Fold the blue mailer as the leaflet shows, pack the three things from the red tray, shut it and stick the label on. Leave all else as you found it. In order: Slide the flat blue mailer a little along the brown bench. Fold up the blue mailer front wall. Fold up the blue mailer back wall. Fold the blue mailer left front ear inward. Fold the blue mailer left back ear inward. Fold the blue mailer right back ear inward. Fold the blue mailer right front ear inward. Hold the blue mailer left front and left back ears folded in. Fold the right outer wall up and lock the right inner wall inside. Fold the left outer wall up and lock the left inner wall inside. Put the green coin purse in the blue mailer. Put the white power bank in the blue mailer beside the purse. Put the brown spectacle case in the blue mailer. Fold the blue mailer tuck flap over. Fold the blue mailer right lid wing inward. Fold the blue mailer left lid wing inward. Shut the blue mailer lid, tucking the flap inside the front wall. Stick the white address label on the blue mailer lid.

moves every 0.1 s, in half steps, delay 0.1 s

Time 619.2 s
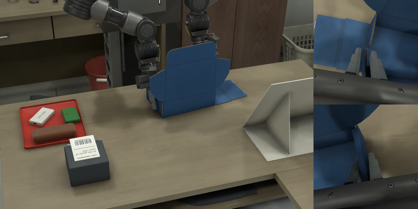C534 R500759631519588457408501460014e435667654 L546746663514589457407497463020e587658714

L597490529511510535500e635528617
R502500500498500500486 L593504530511510535500
L587526529511510535500
L584544525509508533493
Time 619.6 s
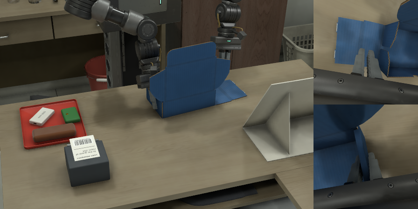C534 R500759631518588457408500461014e435666654 L564743670491593464408478468007e612662736

L586560525509506533500
R500500500 L578556524508506531500
L551536517505504520500
hold
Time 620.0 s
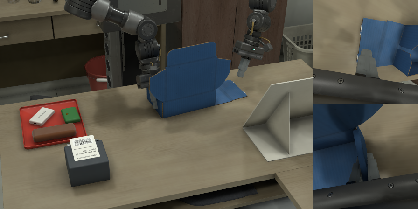C534 R500759631519588457408500461009e435666654 L581753675468590470414459470000e625675752

L500500500500500500500
hold
hold
R500500500503500495500 L498516500
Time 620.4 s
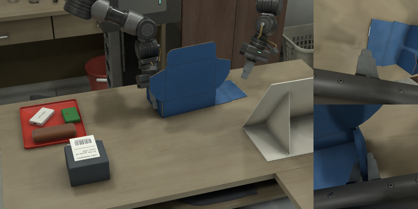C534 R500759631519588457408500461009e435666654 L583754676465589471415457471000e626677754

R498500500505500489500 L496530499
R496500499506500485500 L494538499
R496500499508500483500 L491534495500500502500
R498500498506500485500 L472522488499500504500e494510483
